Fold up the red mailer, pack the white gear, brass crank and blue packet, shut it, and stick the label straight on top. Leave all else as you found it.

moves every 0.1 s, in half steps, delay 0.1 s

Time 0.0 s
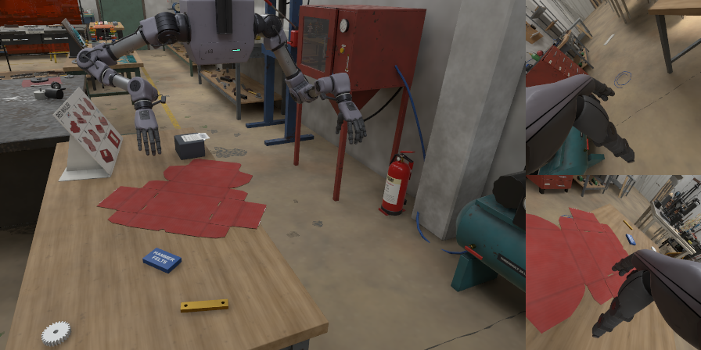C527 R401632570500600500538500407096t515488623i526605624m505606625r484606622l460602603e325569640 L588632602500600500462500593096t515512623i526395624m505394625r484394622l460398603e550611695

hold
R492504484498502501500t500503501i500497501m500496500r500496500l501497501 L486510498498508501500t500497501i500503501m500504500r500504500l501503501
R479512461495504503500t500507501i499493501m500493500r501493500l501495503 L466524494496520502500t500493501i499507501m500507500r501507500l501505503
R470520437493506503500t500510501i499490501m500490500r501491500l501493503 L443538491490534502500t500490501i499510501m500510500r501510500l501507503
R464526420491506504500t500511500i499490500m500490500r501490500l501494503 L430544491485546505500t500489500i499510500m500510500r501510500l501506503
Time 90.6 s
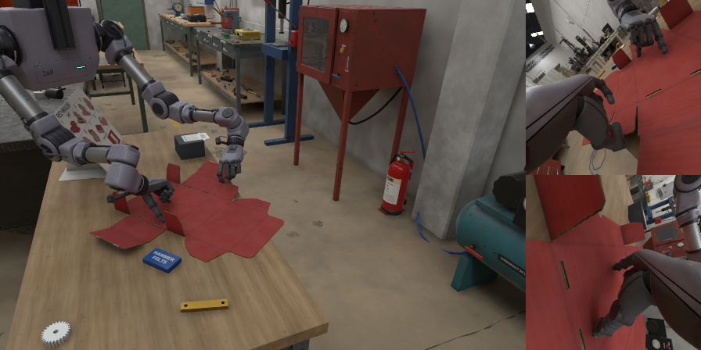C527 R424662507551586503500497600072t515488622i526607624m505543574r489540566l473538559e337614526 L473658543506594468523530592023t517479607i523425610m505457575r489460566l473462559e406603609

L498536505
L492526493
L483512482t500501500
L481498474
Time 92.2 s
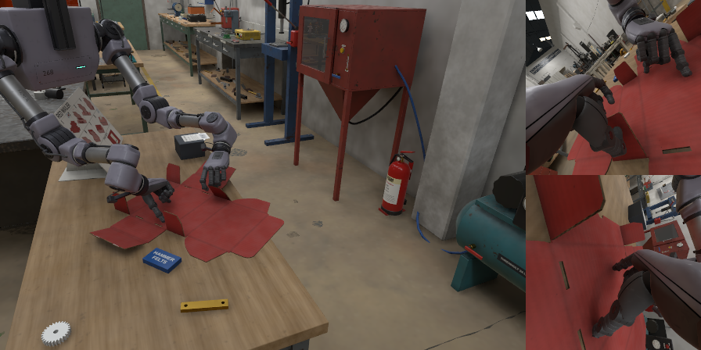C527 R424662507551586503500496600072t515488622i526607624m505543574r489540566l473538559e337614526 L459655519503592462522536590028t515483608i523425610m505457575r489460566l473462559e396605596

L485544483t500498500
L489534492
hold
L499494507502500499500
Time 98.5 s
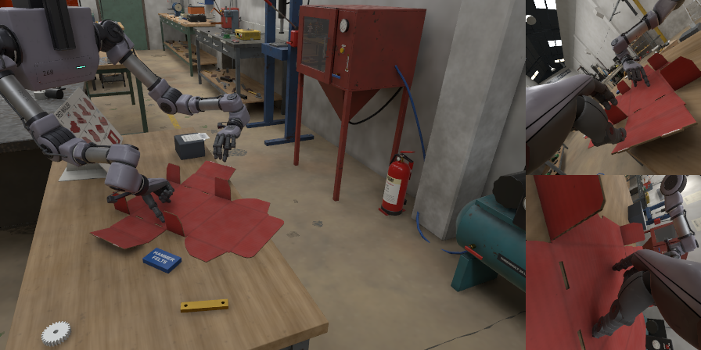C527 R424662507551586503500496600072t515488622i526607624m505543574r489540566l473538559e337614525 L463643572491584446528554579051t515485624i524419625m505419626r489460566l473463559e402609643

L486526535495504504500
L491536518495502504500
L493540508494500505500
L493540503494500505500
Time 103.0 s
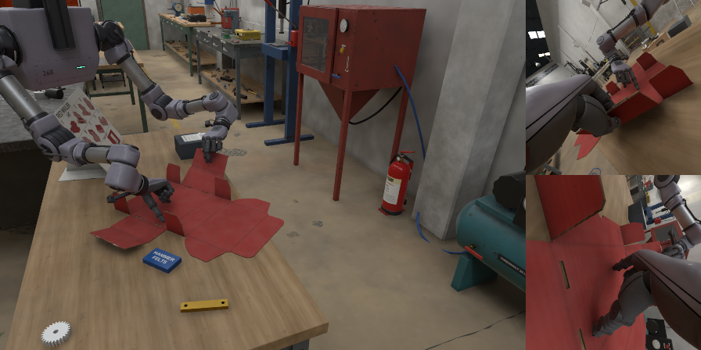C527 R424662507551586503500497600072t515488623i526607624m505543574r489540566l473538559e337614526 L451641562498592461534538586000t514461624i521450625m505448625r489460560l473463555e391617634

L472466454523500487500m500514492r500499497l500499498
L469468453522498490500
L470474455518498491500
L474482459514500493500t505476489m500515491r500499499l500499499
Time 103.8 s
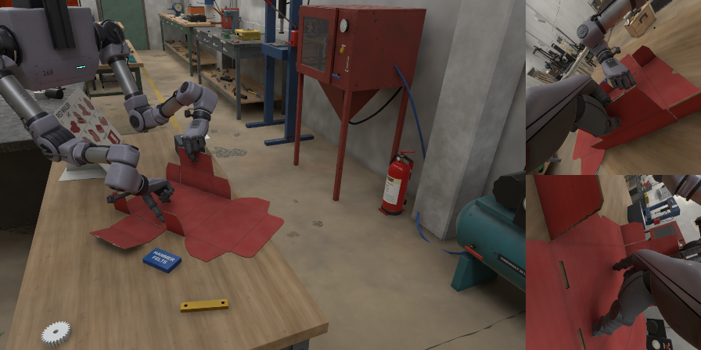C527 R424662507551586504500496600072t515488623i526607624m505543574r489540566l473538559e337613525 L441634544510598483537512592000t514461623i521450625m505447626r488458556l472461552e379618603

Ri500500499 L483496477
Rt508503500
L496494502
hold
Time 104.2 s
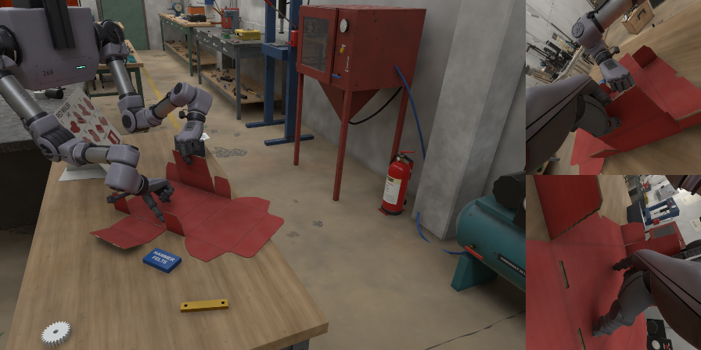C527 R424662507551586504499495600072t516488622i526607624m505543574r489540566l473538559e337613525 L439634541511598485537510592000t514461624i521450625m505447626r488457556l472460551e377617599

hold
hold
Rt507504501 L503498512496500502500t504485494i499508496m500510494
L512496525493500503500t501497499i500501499m500502499
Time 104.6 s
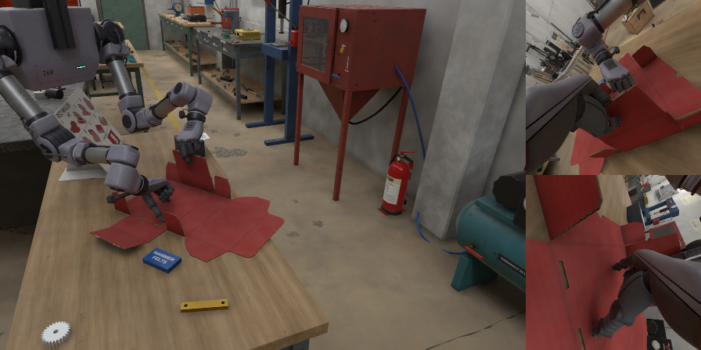C527 R424662507551586505499495600073t515488622i526607624m505543574r489540566l473538559e337613525 L439634541511598484537511592000t514462624i521450625m505447626r488457556l472460551e378617600

L519494540491500504500t500501500i500499500m500499500
L521490545487500506500
L525492552485500509500t500499499i500499500m500499499
Ri500501499 L527496558483500510500t500500499i500499500m500499500
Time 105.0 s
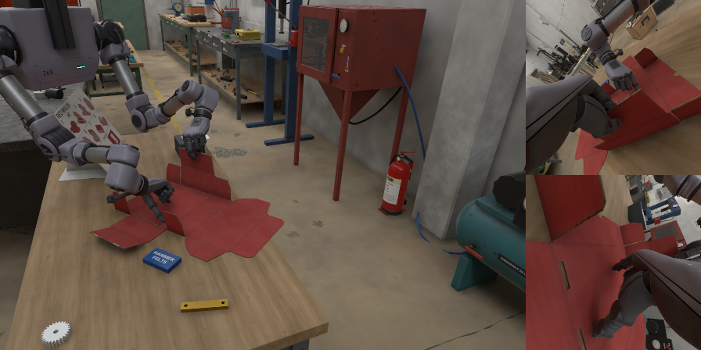C527 R424662507551586503500496600072t514488622i526607624m505543574r489540566l473538559e337614525 L444632549507597476536520591002t514464624i521449625m505446626r488457556l472460551e385618614

Rt509504501i500501499 L531496565481500511500t500503500i500496500m500496500
Ri500501499 L533496571479500512500t500508500i501490500m500491500r500502504l500501503
Ri500501499 L538496571477500513500t501510501i501487500m500489500r500501505l500501504
L544498565479500512500t501511501i501486501m500489500r500501505l500501504
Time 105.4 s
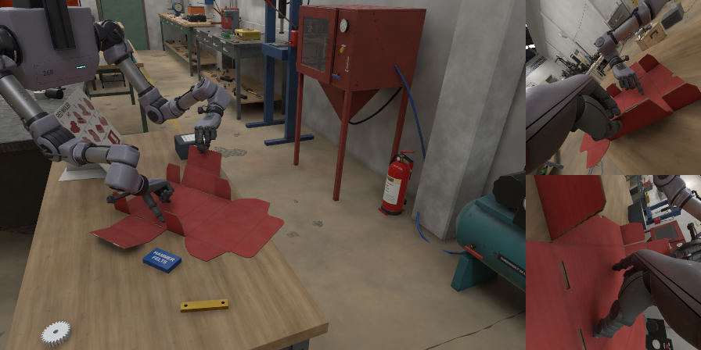C527 R424662507551586503500496600072t515488622i526607624m505543574r489540566l473538559e337614525 L451630561499593463534535587018t514471624i522440625m505437626r488459559l473461553e394615636

L551498547482496509500t501511501i501487501m500489500r500501506l500501505
L557500522486492504500t500511500i501489500m500490500r500501505
L561504484497488499500t500506500l500501503
Ri500502499 L566508453508484494500r500500502
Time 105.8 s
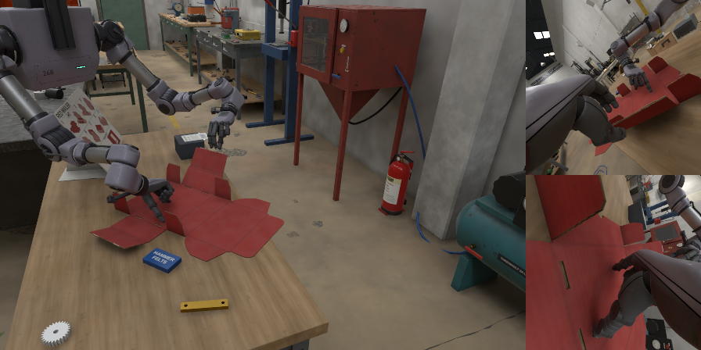C527 R424662507551586503500496600072t515487622i526607624m505543574r489540566l473538559e337614525 L463630566497589455528544585044t515484625i523425626m505425626r489460565l473462558e402610640

Rt509504501 L563514426517482490500t500499500
L551522416525484488500l500500501
L529528407532490494500
L506530400539496499500
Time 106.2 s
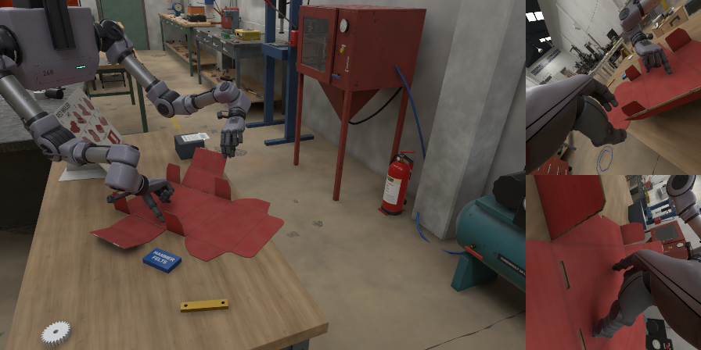C527 R424662507551586503500496600072t515488622i526607624m505543574r489540566l473538559e337614525 L475635549507595469522529593044t515483625i523424625m505424626r489460566l473462560e406605616

L482532405545502506500
L466532414545506507500
L464532437534506506500
Ri500502499 L470534459521504503500
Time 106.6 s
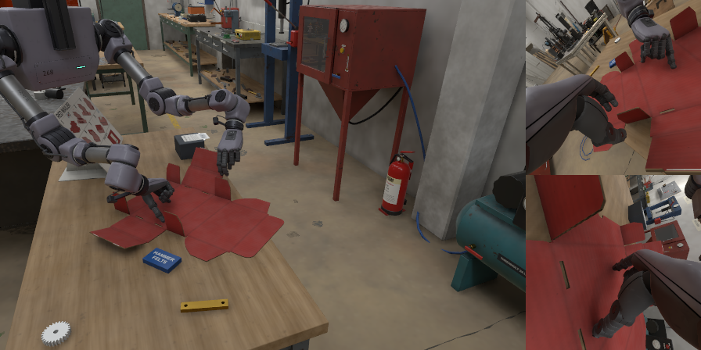C527 R424662507551586503500497600072t515488622i526607624m505543574r489540566l473538559e337614526 L470641533502600496524504597044t515483625i523424625m505424626r489460566l473462560e406594592

L482538484
Rt509503501 L491538495
L497540504
L497538504
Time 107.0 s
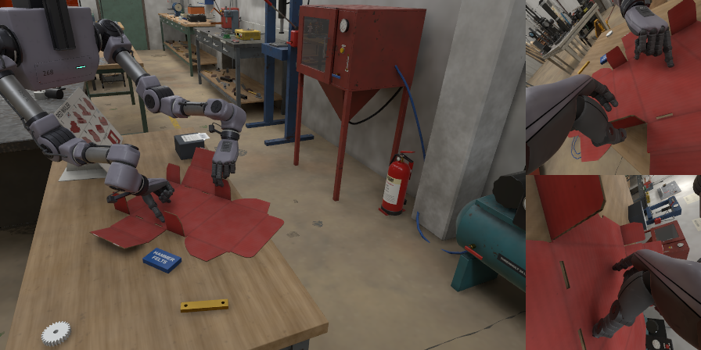C527 R424662507551586503500496600072t515488622i526607624m505543574r489540566l473538559e337614525 L468649530501600500524500597044t515483625i523424625m505424626r489460566l473462560e405593589

L497524504
Rt509504501
hold
L497502504
Rt510504501
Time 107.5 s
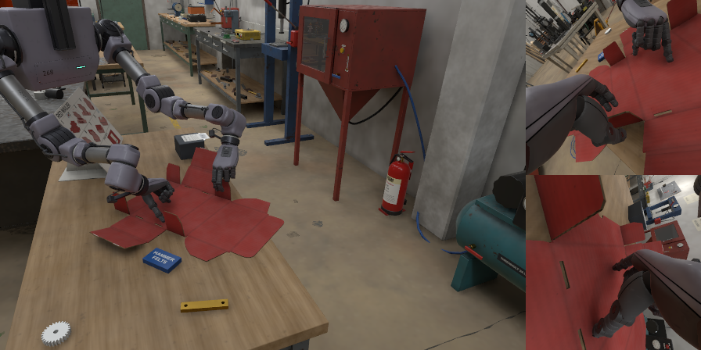C527 R424662507551586503499497600072t515488622i526607624m505543574r489540566l473538559e337614525 L468652531502600500524500597044t515483625i523424625m505424626r489460566l473462560e405593589

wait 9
Lt500497500i500503500m500503500
Lt500495500i500505500m500506500
Lt500495500i500505500
Lt500495500i500505500m500506500
Lt500496500i500505500m500506500
Lt500495500i500505500m500506500
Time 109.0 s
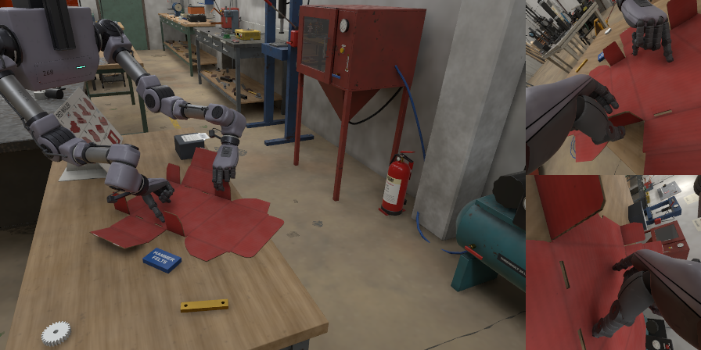C527 R424662507551586503499497600072t515488622i526607624m505543574r489540566l473538559e337614525 L468652531502600500524500597031t515477625i522431625m505431626r489460566l473462560e405593589

Lt500495500i500505500m500506500
Lt500495500i500505500m500506500
Lt500495500i499505500m500506500
Lt500495500i499505500m500506500
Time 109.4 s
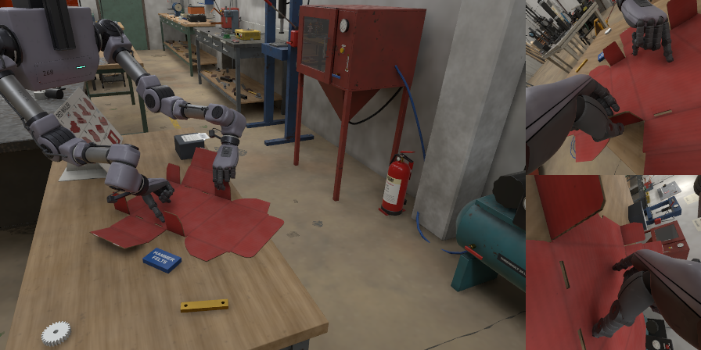C527 R424662507551586503499497600072t515488622i526607624m505543574r489540566l473538559e337614525 L468652531502600500524500597018t515471625i522437625m505439626r489460566l473462560e405593589

Lt500495500i499506500m500506500
Lt500495500i499506500m500506500
Ri500503498 Lt500495500i499506500m500506500
Ri500503498 Lt500498499i499506499m500502499
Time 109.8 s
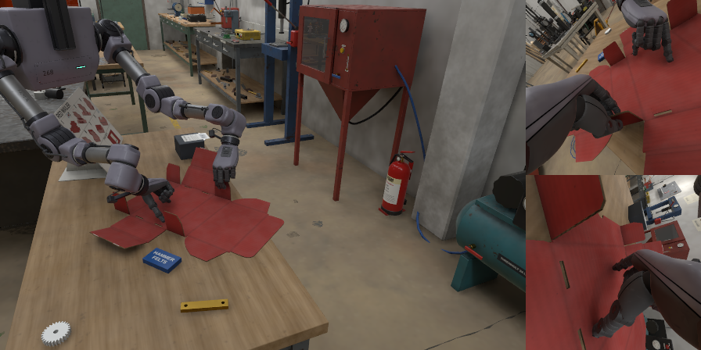C527 R424662507551586503499497600072t515488622i526607624m505543574r489540566l473538559e337614525 L468652531502600500524500597006t515466625i521444626m505446626r489460566l473462560e405593589

Lt501491497i500504498m500505497r500500499l500500499
Ri500502498 Lt502481493i499507496m500509494r500500497l500500497
Lt503473488i499510495m500514492
Lt504473488m500515491r500500497l500500497
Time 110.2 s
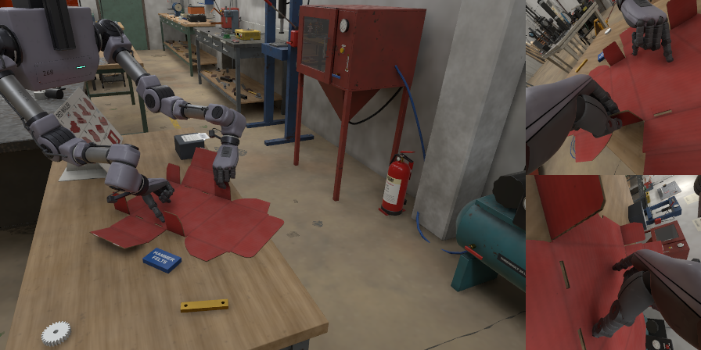C527 R424662507551586503500497600072t515488622i526607624m505543574r489540566l473538559e337614525 L468652531502600500524500597000t515463624i521450623m505446626r489460564l473462558e405593589

Lt504475489m500516491r500500497l500500498
Ll500500498
Lr500500497l500500498
Ll500499498
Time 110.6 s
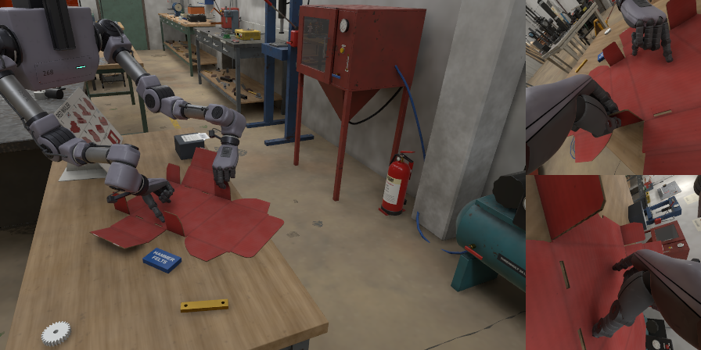C527 R424662507551586503500497600072t515488622i526607624m505543574r489540566l473538559e337614525 L468652531502600500525500597000t514462624i521451623m505447626r489460561l473462555e405593589

Lt505475489r500499497l500499498
hold
Lr500499498l500499498
hold
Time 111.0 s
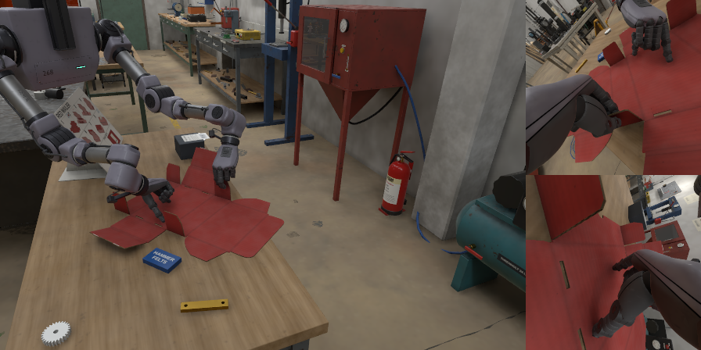C527 R424662507551586503500497600072t515488622i526607624m505543574r489540566l473538559e337614525 L468652531502600500525500597000t514462624i521451623m505447626r488459557l472461552e405593589

hold
Lr500499499l500499499
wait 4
L495500504499500498500
L491498504496500491500
L484496508491500480500
